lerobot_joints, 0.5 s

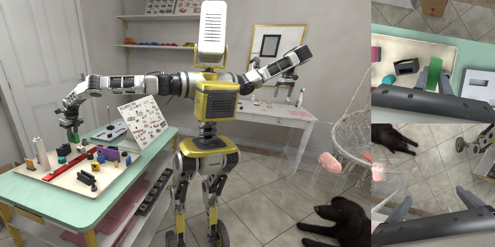R joints 29 129 -54 83 -54 79 143, 192 -649 339, 0 0 -100, 0 100 0, 110. L joints 86 84 -122 50 -69 51 15, 314 729 92, 12 16 -98, 79 -62 -1, 24. Torso joints 441. Base. Camera -738 345 560, 89 -27 -37, -28 -96 4
{"right_j1.pos": 29.4, "right_j2.pos": 128.8, "right_j3.pos": -53.9, "right_j4.pos": 83.5, "right_j5.pos": -54.3, "right_j6.pos": 78.7, "right_j7.pos": 142.9, "right_grip.pos": 100, "left_j1.pos": 85.9, "left_j2.pos": 83.7, "left_j3.pos": -121.9, "left_j4.pos": 50.3, "left_j5.pos": -69.2, "left_j6.pos": 51.4, "left_j7.pos": 14.7, "left_grip.pos": 21, "t1.pos": 441.3, "forward.pos": 0.0, "left.pos": 0.0, "turn_left.pos": 0.0}

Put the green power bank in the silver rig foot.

{"right_j1.pos": 29.4, "right_j2.pos": 128.7, "right_j3.pos": -53.9, "right_j4.pos": 83.4, "right_j5.pos": -54.3, "right_j6.pos": 78.7, "right_j7.pos": 142.9, "right_grip.pos": 100, "left_j1.pos": 90.8, "left_j2.pos": 83.4, "left_j3.pos": -113.8, "left_j4.pos": 58.8, "left_j5.pos": -73.6, "left_j6.pos": 59.4, "left_j7.pos": -19.9, "left_grip.pos": 0, "t1.pos": 441.3, "forward.pos": -0.1, "left.pos": 0.0, "turn_left.pos": 0.0}
